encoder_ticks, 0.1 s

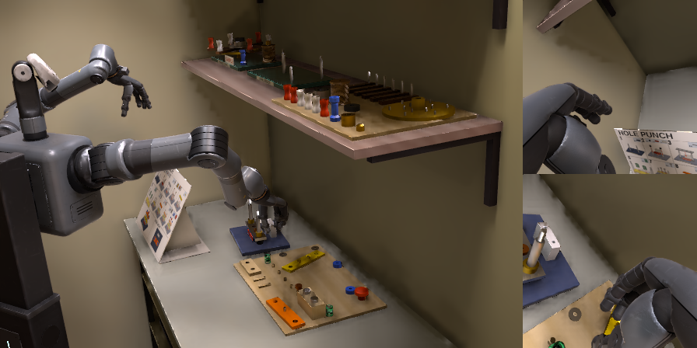R joints 70 99 -109 114 32 -30 89, 538 -436 960, 1 2 -100, 96 -29 0, 27, tips 16 25 124, 26 69 125, 6 69 124, -13 40 67. L joints 82 58 -44 116 71 -102 69, 556 88 1315, 0 0 -100, -100 0 0, 96, tips 17 13 122, 29 -106 123, 6 -107 125, -18 -107 121. Torso joints 740. Base. Camera -1045 -1360 1779, 81 49 -33, 49 -87 -7
2843,3176,813,3345,2415,1707,3066,27,16,25,124,26,69,125,6,69,124,-13,40,67,2979,2706,1546,3373,2853,892,2834,96,17,13,122,29,-106,123,6,-107,125,-18,-107,121,740,0,0,2048

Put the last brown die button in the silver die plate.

2787,3224,812,3350,2348,1717,3148,28,16,25,124,25,69,125,6,69,124,-13,40,67,2979,2706,1546,3374,2853,891,2834,96,17,13,122,29,-106,123,6,-107,125,-18,-107,121,740,0,0,2048
